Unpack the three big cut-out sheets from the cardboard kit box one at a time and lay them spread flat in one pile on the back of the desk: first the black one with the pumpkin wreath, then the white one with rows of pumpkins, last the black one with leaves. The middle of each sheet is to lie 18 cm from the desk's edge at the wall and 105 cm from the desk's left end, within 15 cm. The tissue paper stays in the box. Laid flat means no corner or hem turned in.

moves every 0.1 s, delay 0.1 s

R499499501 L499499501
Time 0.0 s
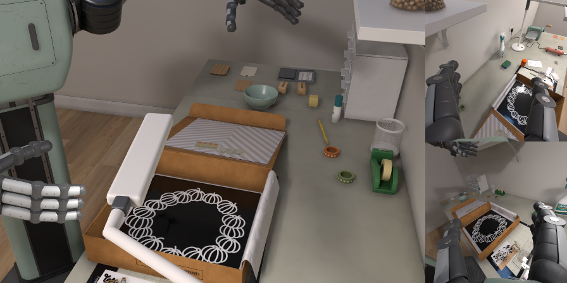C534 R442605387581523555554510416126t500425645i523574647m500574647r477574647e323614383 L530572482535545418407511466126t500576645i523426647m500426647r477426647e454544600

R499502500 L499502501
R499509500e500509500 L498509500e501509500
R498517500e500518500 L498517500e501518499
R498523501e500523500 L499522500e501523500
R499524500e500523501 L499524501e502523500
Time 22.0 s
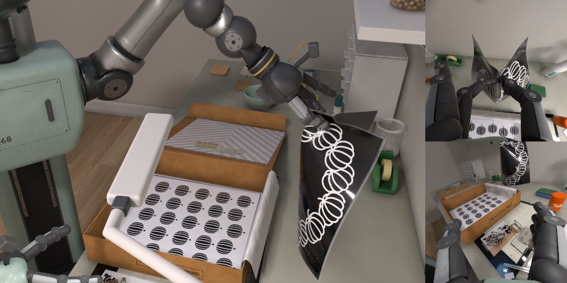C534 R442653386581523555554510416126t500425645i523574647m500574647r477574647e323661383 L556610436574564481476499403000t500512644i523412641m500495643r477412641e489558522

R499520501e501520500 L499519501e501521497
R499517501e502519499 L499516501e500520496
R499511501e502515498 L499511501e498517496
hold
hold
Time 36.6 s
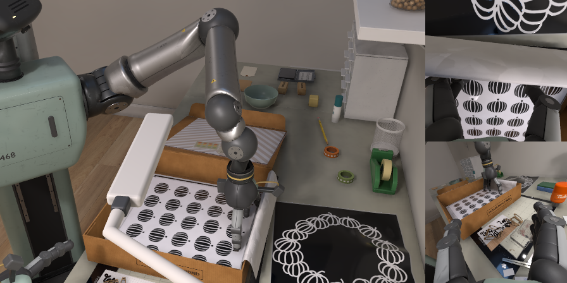C534 R442662386581523555554510416126t500425645i523574647m500574647r477574647e323671382 L520686443507600498474500403094t500558646i523410639m500447647r477410639e506590515

L500503502t500478499i500501500m500532497r500501500
Lt500470497i500503502m500544492r500503502
L499502501t500471497i500506504m500542491r500506504
Lt500473495i500507504m500534490r500507504
Lt500480496i500506504m500517495r500506504
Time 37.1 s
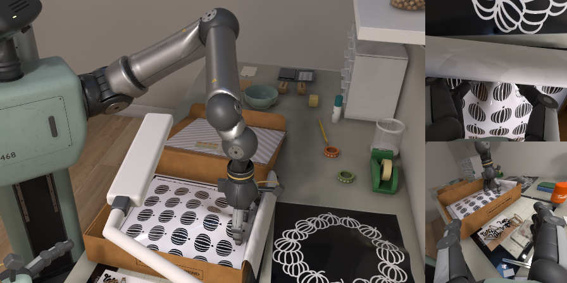C534 R442662386581523555554510416126t500425645i523574647m500574647r477574647e323671382 L520686443507600498474500403046t500539645i523410639m500476644r477410639e506590515

Lt500483497i500505503m500509499r500505503
Lt500489499i500504502m500501503r500504502
Lt500494500i500502501m500497504r500502501
Lm500496504
Lt500497500m500496503
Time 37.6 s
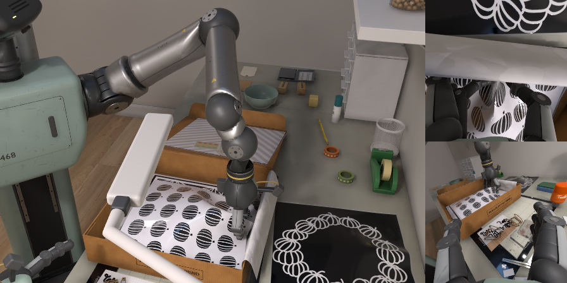C534 R442662386581523555554510416126t500425645i523574647m500574647r477574647e323671382 L520686443507600497474499403022t500526644i523418644m500487642r477418644e506590516

L500501502t500491498i500497498m500505499r500497498
L500498502t500482495m500518494
L500495501t500475490i500499499m500528486r500499499
L500494501t500477491i500502501m500527486r500502501
L500495501t500480492i500504502m500522488r500504502
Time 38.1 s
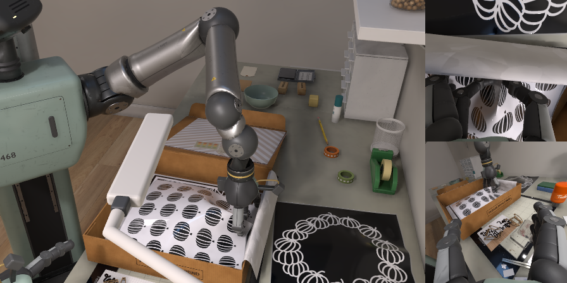C534 R442662386581523555554510416126t500425645i523574647m500574647r477574647e323672382 L520685443507600498474500403005t500517642i523416642m500494641r477416642e506589516

L499497501t500483494i500504502m500520490r500504502
Lt500485495i500504502m500518492r500504502
Lt500487495i500503501m500516493r500503501
Lt500482492m500521488
Lt500480491m500523487
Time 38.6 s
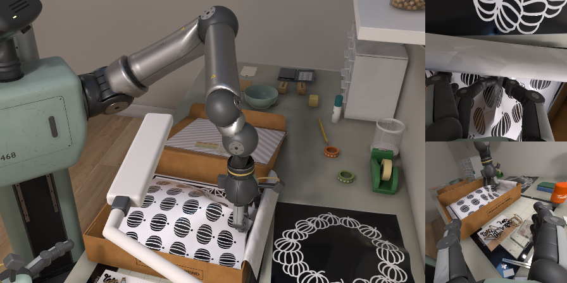C534 R442662386581523555554510416126t500425645i523574647m500574647r477574647e323671383 L520683443507600498474500403001t500515643i523421645m500496642r477421645e506589516

Lm500524486
Lt500480491
hold
Lm500524486
Lt500480490
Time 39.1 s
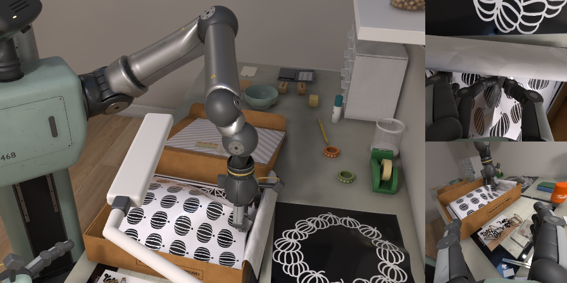C534 R442662386581523555554510416126t500425645i523574647m500574647r477574647e323671383 L520683443507600498474500403000t500513643i523422645m500496642r477422645e506589516

Li500501500m500525485
Lr500501500
hold
L499498501t500481490m500524486
L498491501499500497500t500483492m500521489
L496481501498500493500t500485493m500519490
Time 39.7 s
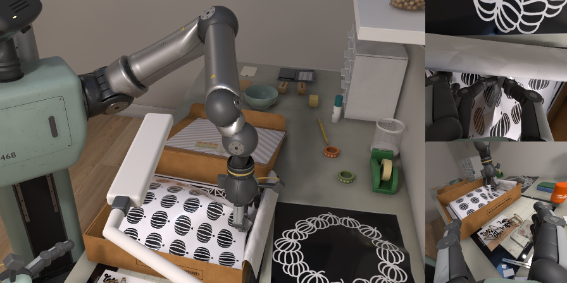C534 R442662386581523555554510416126t500425645i523574647m500574647r477574647e323671383 L520683443507600498474500403000t500512643i523423645m500496642r477423645e505589516

L493469502497499489500t500486494m500517492
L491459502497499486500t500486494m500516492
L491453502496500484500t500487494
L492450502496501484500m500515492e482478511
L493447502496502485500m500515493e481480511
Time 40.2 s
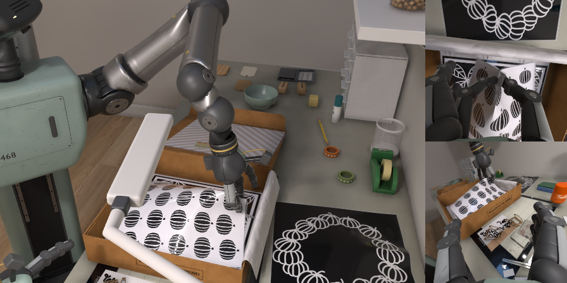C534 R442662386581523555554510416126t500425645i523574647m500574647r477574647e323671383 L518666444528596493475500403000t500513644i523423645m500496643r477423645e499579522

L495448502496503487500t500487495e478479512
L497448501496504489500m500514493e471474514
L498447501496505490500e472477515
L500446501497506491500
L501447501497506492500m500515493
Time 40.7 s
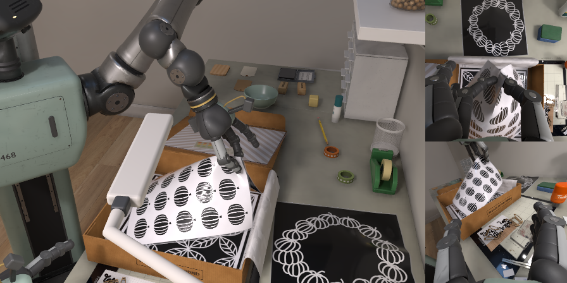C534 R442662386581523555554510416126t500425645i523574647m500574647r477574647e323671382 L516637444549586483468499405000t500513644i523423645m500496643r477423645e486567530

L502448500497506492500
L501448501497507492500
L501448501496507492500
L501448501496507492500e488495510
L501453501497506492500t500486494e492497506
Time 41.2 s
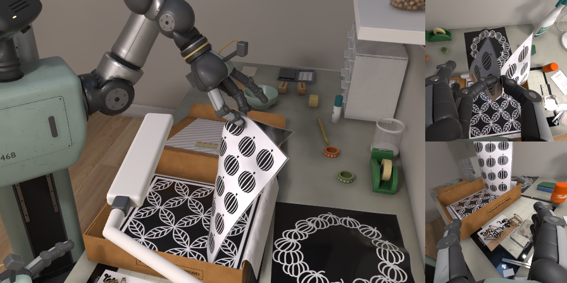C534 R442662386581523555554510416126t500425645i523574647m500574647r477574647e323671382 L517609444558576471457499410000t500513644i523423645m500496644r477423645e476562539

L501459501497505493500e495498503
L501469501498503495500m500516492e497499501
L500481501499502497500e499499499
L500491500
hold
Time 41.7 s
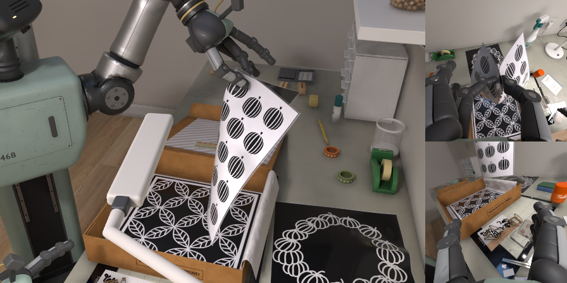C534 R442662386581523555554510416126t500425645i523574647m500574647r477574647e323671382 L517590444563569463449500414000t500513644i523423645m500496644r477423645e473561541

hold
hold
hold
hold
hold
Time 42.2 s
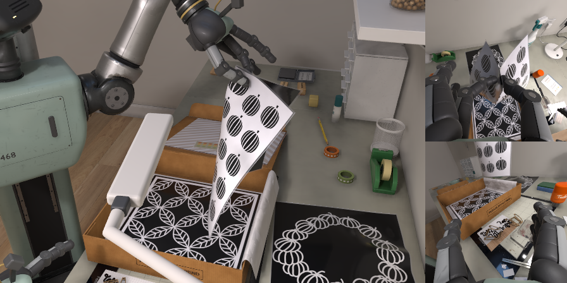C534 R442662386581523555554510416126t500425645i523574647m500574647r477574647e323671382 L518589444563568463449500414000t500513644i523423645m500495644r477423645e473561541

hold
hold
hold
hold
hold
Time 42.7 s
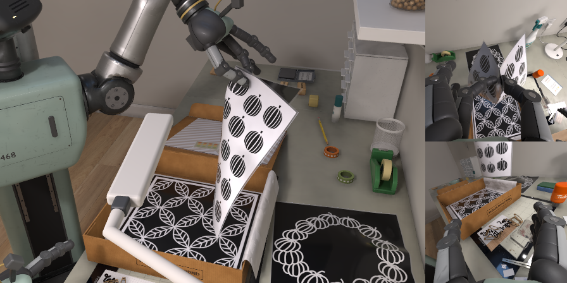C534 R442662386581523555554510416126t500425645i523574647m500574647r477574647e323671382 L518589444563568463449500414000t500513644i523423645m500496644r477423645e473561541

hold
hold
hold
hold
hold
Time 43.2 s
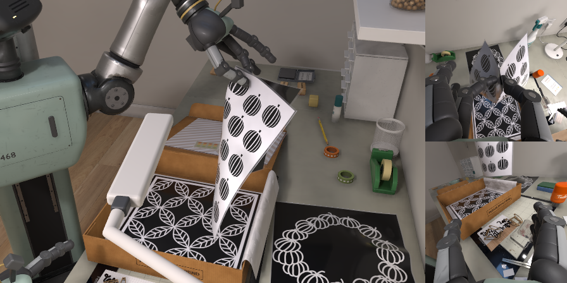C534 R442662386581523555554510416126t500425645i523574647m500574647r477574647e323671382 L518589444563568463449500414000t500513644i523423645m500495644r477423645e473561541

hold
hold
hold
hold
hold
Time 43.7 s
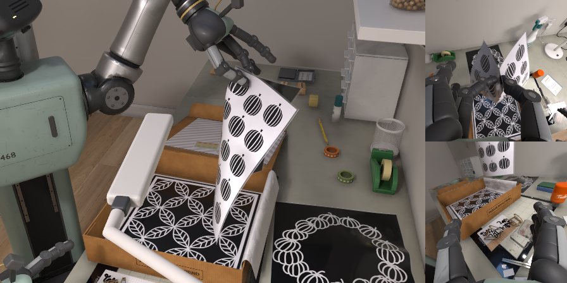C534 R442662386581523555554510416126t500425645i523574647m500574647r477574647e323671382 L518589444563568463449500414000t500513644i523423645m500496644r477423645e473561541

hold
hold
hold
hold
hold
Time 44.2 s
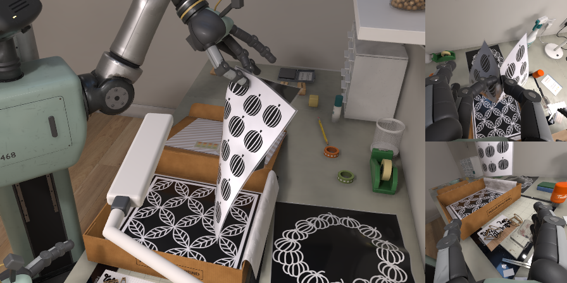C534 R442662386581523555554510416126t500425645i523574647m500574647r477574647e323671382 L518589444563568463449500414000t500513644i523423645m500496644r477423645e473561541

hold
hold
hold
hold
hold
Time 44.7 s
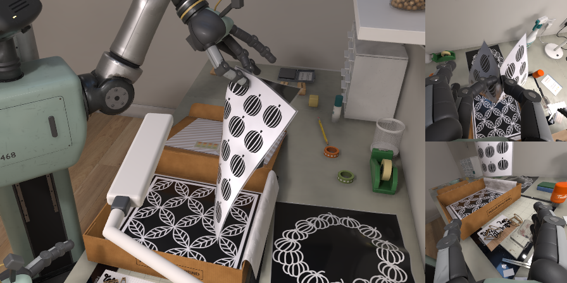C534 R442662386581523555554510416126t500425645i523574647m500574647r477574647e323671382 L518589444563568463449500414000t500513644i523423645m500496644r477423645e473561541

hold
hold
hold
hold
hold
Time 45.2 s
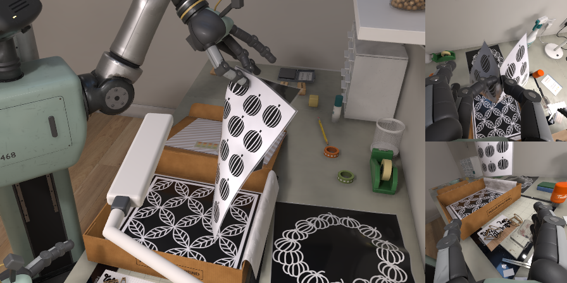C534 R442662386581523555554510416126t500425645i523574647m500574647r477574647e323671382 L518589444563568463449500414000t500513644i523423645m500496644r477423645e473561541

hold
hold
hold
hold
hold
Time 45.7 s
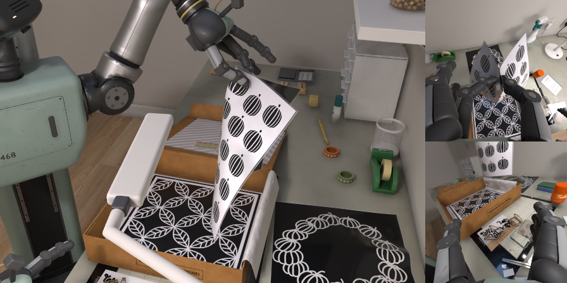C534 R442662386581523555554510416126t500425645i523574647m500574647r477574647e323671382 L517589444563568463449500414000t500513644i523423645m500496644r477423645e473561541

hold
hold
hold
hold
L501499501
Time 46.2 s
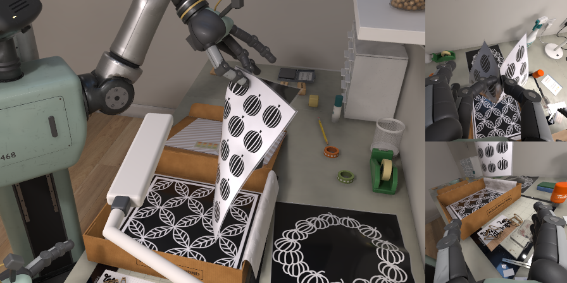C534 R442662386581523555554510416126t500425645i523574647m500574647r477574647e323671382 L518589444563568463449500414000t500513644i523423645m500496644r477423645e473561541

L508499500499500500500
L517499498499499499500
L529500495499498498500
L539500492499497498500
L545500492498496498500
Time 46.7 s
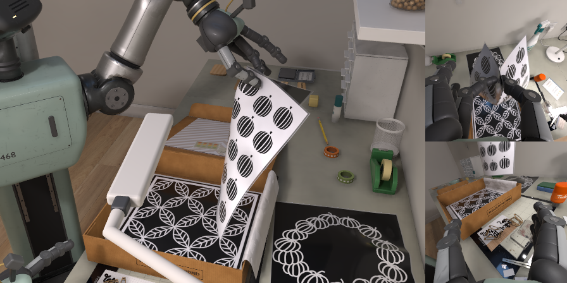C534 R442662386581523555554510416126t500425645i523574647m500574647r477574647e323671382 L523589443564568463450500413000t500513644i523423645m500496644r477423645e475561539

L548502492498496498500
L546511493499495498500
L542521493499493498500
L531533494500491499500e517510479
L523542495500490500500
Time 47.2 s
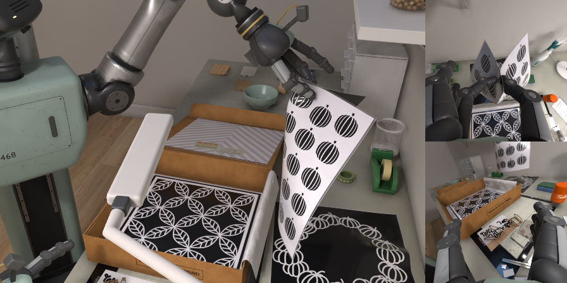C534 R442662386581523555554510416126t500425645i523574647m500574647r477574647e323671382 L548593438568565468457500410000t500513644i523423645m500495644r477423645e481564530

L519546495500491501500
L519545496500492501500
L523542495500493501500
L529538493501495502500e521521477
L535534492501497502500e525526478
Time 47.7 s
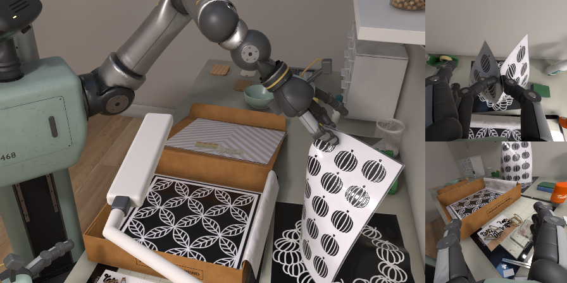C534 R442662386581523555554510416126t500425645i523574647m500574647r477574647e323671383 L563618435572567480474499403000t500513644i523423645m500495644r477423645e490570520

L539533493500499502500e523526479
L539531492500500501500e522529481
L537530493500500501500e523534481
L534533493500500502500e519531480
L531535494e513526480
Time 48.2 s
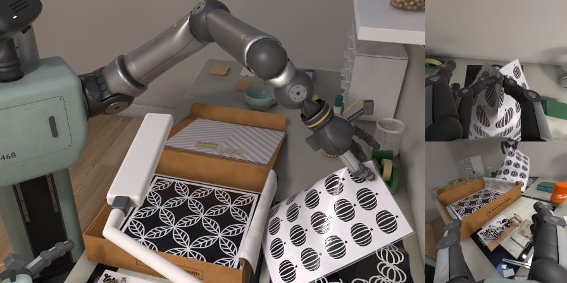C534 R442662386581523554554510416126t500425645i523574647m500574647r477574647e323672383 L583636430570570483477500403000t500513644i523423645m500496644r477423645e502585509

L527537494500501501500
L523538495
L519538496500500501500
L516538497500500501500
L514538497500500501500
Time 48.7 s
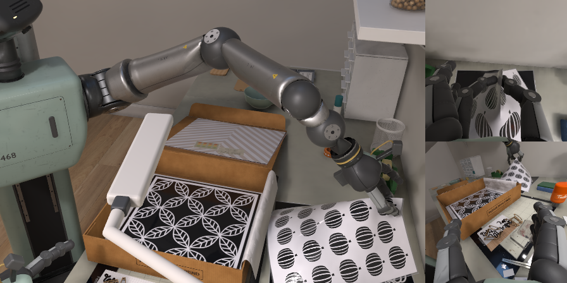C534 R442662386581523555554510416126t500425645i523574647m500574647r477574647e323672382 L598658426567572483476500403000t500513644i523423645m500496644r477423645e508598500

L513538498500500501500
L513537498
L512533498500500501500
L509525498
L505517499i500499500r500499500e499513487
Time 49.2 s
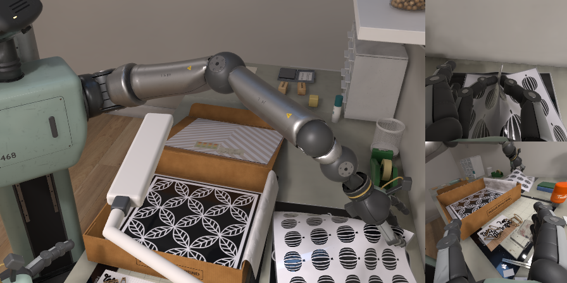C534 R442662386581523555554510416126t500425645i523574647m500574647r477574647e323672382 L606678424565574484477499403000t500513644i523423645m500495644r477423645e510610492

L502508500t500492496i500493497m500508496r500493497e497505490
Lt500503499i500482490m500493501r500482490
Lt500511501i500482489m500483503r500482489
Lt500512501i500483488m500482503r500483488
Lt500510500i500488491m500485502r500488491
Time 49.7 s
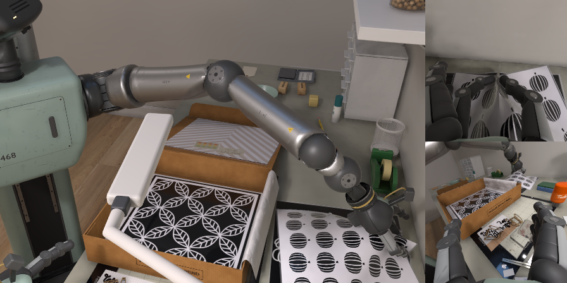C534 R442662386581523555554510416126t500425645i523574647m500574647r477574647e323672383 L608683423565574484476499403012t500517645i523409638m500488645r477409638e509612489

Lt500507499m500491500
hold
L499498501
Lt500496499i500501501m500507498r500501501
Lt500489498i500505505m500516496r500505505
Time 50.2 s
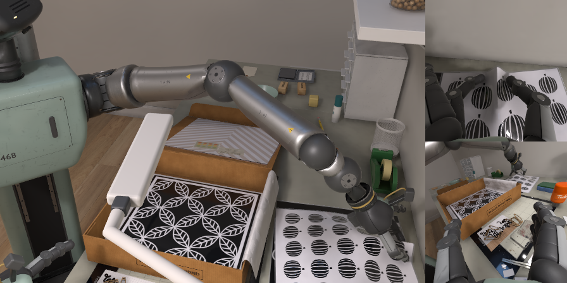C534 R442662386581523555554510416126t500425645i523574647m500574647r477574647e323672382 L608683424565574484476499403038t500528645i523397629m500472647r477397629e509612489

Lt500484496i500506505m500524493r500506505
Lt500486496i500506505r500506505
Lt500490497i500506505m500512496r500506505
L499497501t500494499i500506504m500505499r500506504
L499491501t500503502i500502501m500495502r500502501
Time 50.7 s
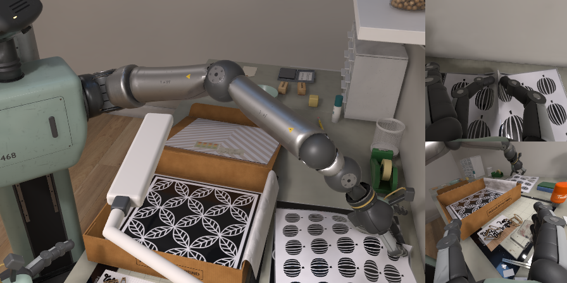C534 R442662386581523555554510416126t500425645i523574647m500574647r477574647e323672382 L608683424565574484476499403007t500516642i523403634m500491642r477403634e509612489

L498484501t500518503i500495496m500479504r500495496
L498477501t500528503i500490492m500469504r500490492
L499473500t500526501m500472502
L499471500
L498473501
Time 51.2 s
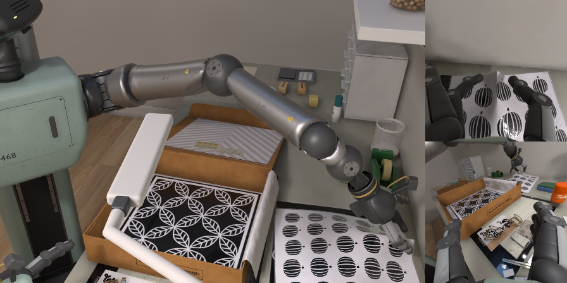C534 R442662386581523555554510416126t500425645i523574647m500574647r477574647e323672382 L608675424565574484476499403054t500536645i523399631m500464647r477399631e508608489

L498478501t500504500
L499483501m500499500e499502494
L499490501
L499497501
hold
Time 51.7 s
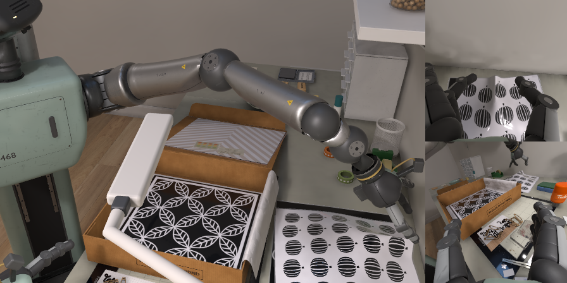C534 R442662386581523555554510416126t500425645i523574647m500574647r477574647e323672383 L608664424565574484476499403070t500545645i523397629m500457646r477397629e507605489

hold
L500500509501500502500
L502504519501500503500
L503513526501500504500
L503523526501500505500
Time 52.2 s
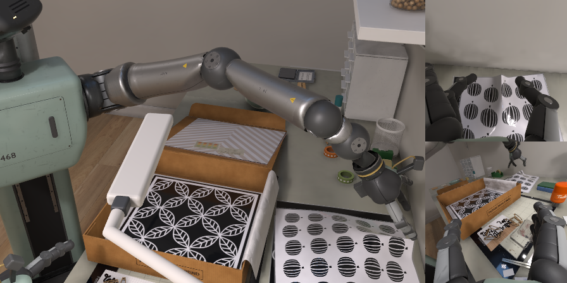C534 R442662386581523555554510416126t500425645i523574647m500574647r477574647e323672383 L609666429563576485476500403071t500545645i523397629m500457646r477397629e508605491

L502529517501500503500
L500531507501500501500
L498530502
L498529501
L499524501
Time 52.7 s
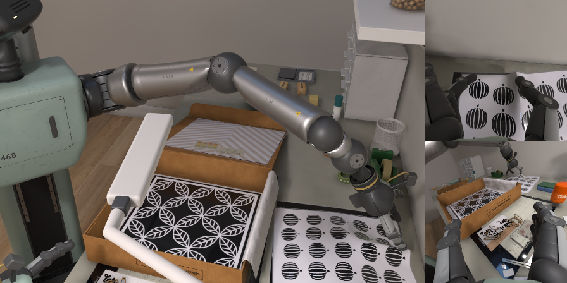C534 R442662386581523555554510416126t500425645i523574647m500574647r477574647e323672383 L610682434560579486476500403071t500545645i523397629m500457646r477397629e511610495

L499518501t500499500
L498510501
hold
hold
L499503501
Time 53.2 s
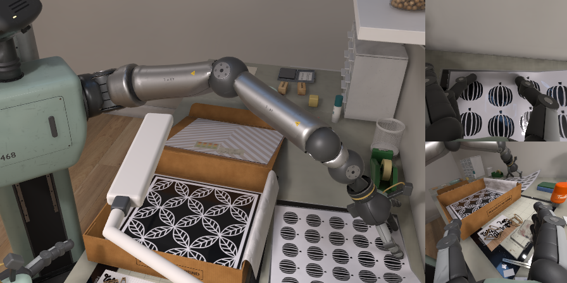C534 R442662387581523555554510416126t500425645i523574647m500574647r477574647e323672383 L610688434560579485477499403071t500545645i523397629m500456646r477397629e512613495

Lm500501501
hold
hold
hold
hold
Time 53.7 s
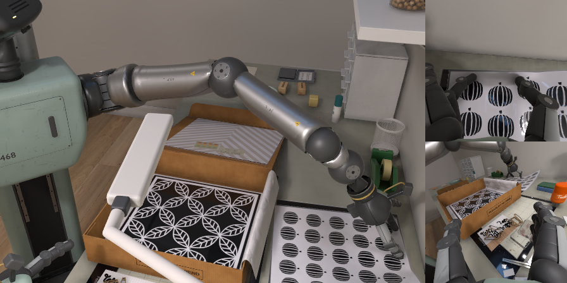C534 R442662386581523555554510416126t500425645i523574647m500574647r477574647e323672382 L610688434560579485477499403071t500545645i523397629m500456647r477397629e512613495

Lm500502500
L498501501t500501500m500500501
L497493502m500499500
L496481502t500503500m500498500
L493467502t500506500m500496499e497487504
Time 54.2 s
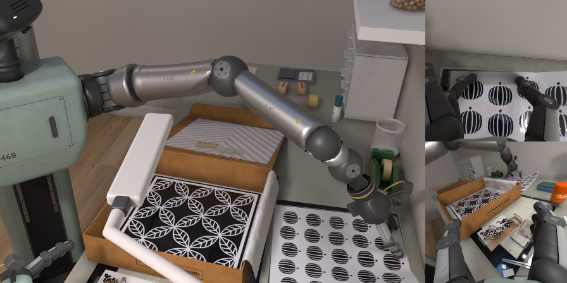C534 R442663386581523555554510416126t500425645i523574647m500574647r477574647e323672383 L609686435560579485477500403071t500545645i523397629m500456647r477397629e512612496

L488457502t500504500m500498499
L480454502t500505500m500495500
L470456502t500502500m500498500
L461465502t500504500m500495500
L455473502t500501500m500499500
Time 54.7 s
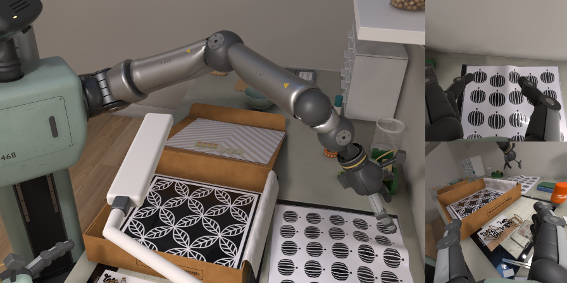C534 R442662386581523555554510416126t500425645i523574647m500574647r477574647e323671383 L599665436560579485476500403081t500550645i523397629m500452647r477397629e509599503

L452477501t500504500m500496500
L451478501t500501500m500499500e493484517
L451479501500500501500t500505500m500496500
L450480501t500502500m500499500
L450483502t500505500m500495500
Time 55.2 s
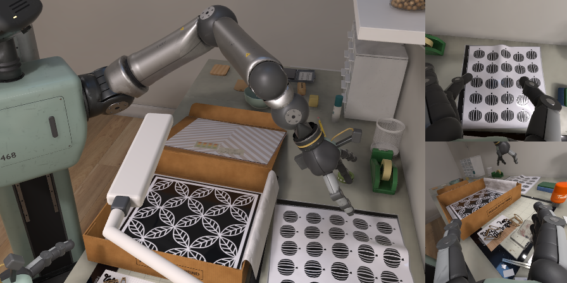C534 R442662386581523555554510416126t500425645i523574647m500574647r477574647e323672383 L574653437560579485476500403088t500554645i523397629m500448647r477397629e505588515

L448487503501500502500t500501500m500499500
L448491504t500504500m500496500
L448494505501501503500t500501500m500499500
L448499506501501503500t500505500m500495500e485482504
L448504508501500504500t500507500m500493500e483481502
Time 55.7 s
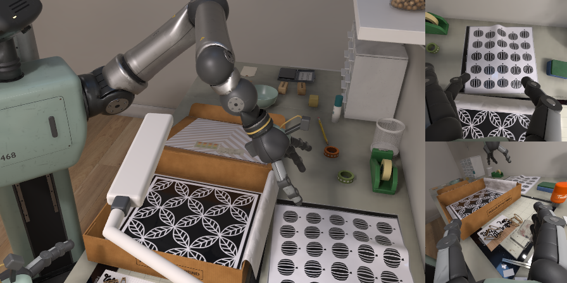C534 R442662386581523555554510416126t500425645i523574647m500574647r477574647e323671382 L546648439558580486475500403095t500557645i523397629m500444647r477397629e500580521

L448507509501500504500t500510500m500490500
L450509509501501504500t500511500m500489500
L455510509502501504500t500512500m500489500
L461509508501501504500t500507501m500492500
L471506505501500503500
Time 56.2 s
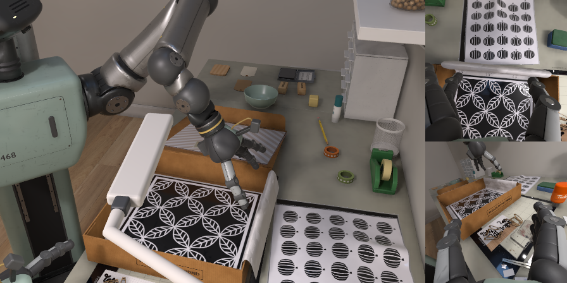C534 R442662386581523555554510416126t500425645i523574647m500574647r477574647e323672382 L520653444553584487474501403124t500571645i523397629m500429647r477397629e493573523

L482504503501500502500t500503500
L492502502
L497500501t500502499
hold
hold
L501504500500500503500
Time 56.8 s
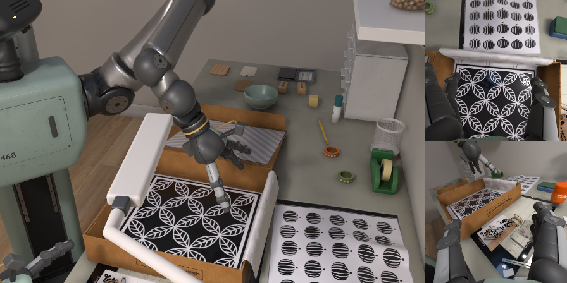C534 R442662386581523555554510416126t500425645i523574647m500574647r477574647e323672382 L514655445551585488474501403126t500575645i523397629m500426647r477397629e492572522

L503510500501500507500
L506516501502500510500
L508521501503501513500
L508525500504501515500
L508527500504500516500
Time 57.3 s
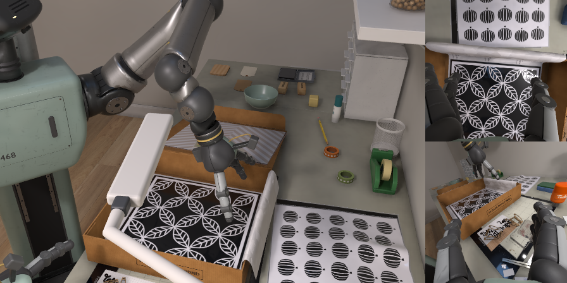C534 R442662386581523555554510416126t500425645i523574647m500574647r477574647e323672382 L516663445536593491473501404126t500575645i523397629m500426647r477397629e496576523

L509528500503500516500e517521492
L509529501503500516500e517522491
L507531501503500513500e513519489
L505531501502500509500e511517488
L502525500501500505500
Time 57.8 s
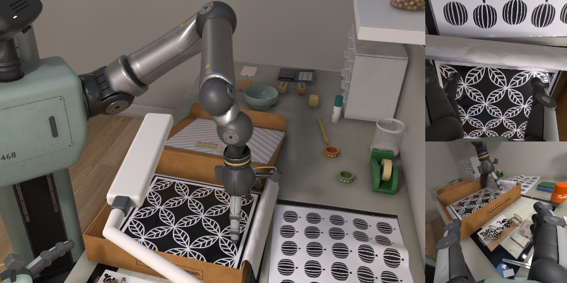C534 R442662386581523555554510416126t500425645i523574647m500574647r477574647e323672383 L520680445509600497473500404126t500575645i523397629m500426647r477397629e504587519

L500517500
L499508501
hold
hold
hold
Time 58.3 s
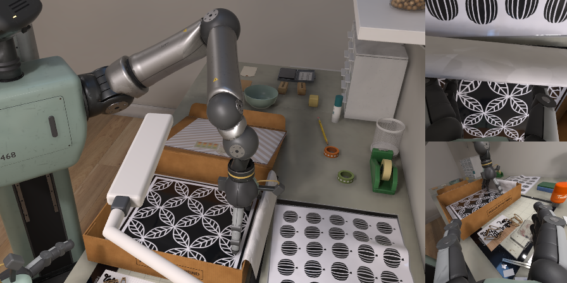C534 R442662386581523555554510416126t500425645i523574647m500574647r477574647e323671383 L521686445506600498473500404126t500575645i523397629m500426647r477397629e507590517

L500500500
L499501500m500500499
L499502501
L500502501
L500502501
Lm500500501
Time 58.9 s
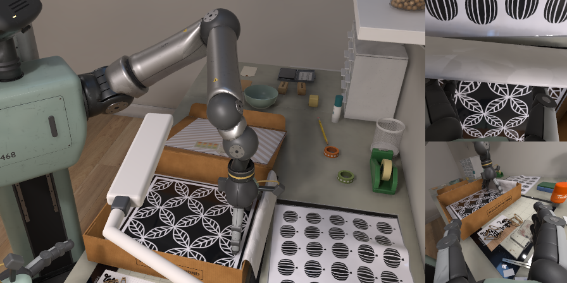C534 R442662386581523555554510416126t500425645i523574647m500574647r477574647e323671383 L521687444506600498473499404126t500575645i523397629m500426646r477397629e507591517

Lt500496500m500505501
L500503501t500493500m500507501
L500503501t500490500
Lt500493501m500508502
Lt500494501m500509502
Lt500494501
Lm500509502
L499503501m500508501
